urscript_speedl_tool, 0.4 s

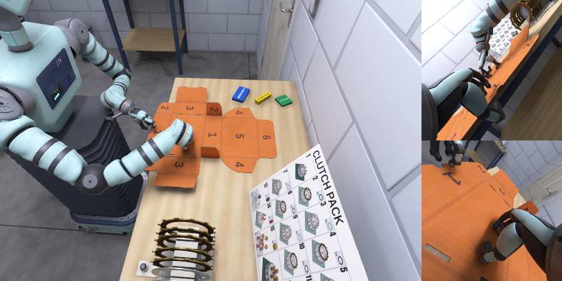R -104 746 601, 0 100 0, 17 0 99, 19, tips 13 17 89, 14 61 89, 5 36 61. L -264 743 679, 46 87 -20, -79 50 36, 22, tips 13 -15 91, 14 -63 91, 5 -36 62. Base. Camera 745, -1 77 64, 100 1 0

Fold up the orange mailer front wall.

speedl(in_tool([-0.001, -0.002, 0.002, 0.00, 0.00, 0.00]), a=5) # right
rq_move(212) # right
set_thumb([0.000, -0.008, 0.002]) # right
set_index([-0.001, 0.007, 0.004]) # right
set_middle([0.000, 0.000, -0.010]) # right
speedl(in_tool([-0.003, -0.002, 0.003, 0.00, 0.00, 0.00]), a=5) # left
rq_move(185) # left
set_thumb([0.000, 0.000, 0.000]) # left
set_index([0.000, 0.000, 0.000]) # left
set_middle([0.000, 0.000, 0.000]) # left
set_base([0.000, 0.000, 0.000])
